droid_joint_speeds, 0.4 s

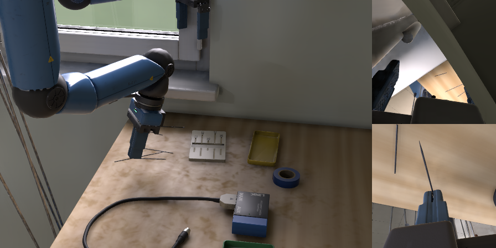R joints -19 -6 95 8 -103 29, 314 -102 833, -27 4 -96, -15 -99 0, 1. L joints -13 32 82 0 -114 13, 594 99 1037, 0 0 -100, 0 -100 0, 94. Torso joints 792. Camera -174 -1144 1507, 46 76 -46, 86 -52 0

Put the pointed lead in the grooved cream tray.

[0.08, 0.50, -0.54, -0.21, -0.01, -0.79, 0.97, 0.00, 0.00, 0.01, 0.00, 0.00, 0.00, 0.00, 0.000]
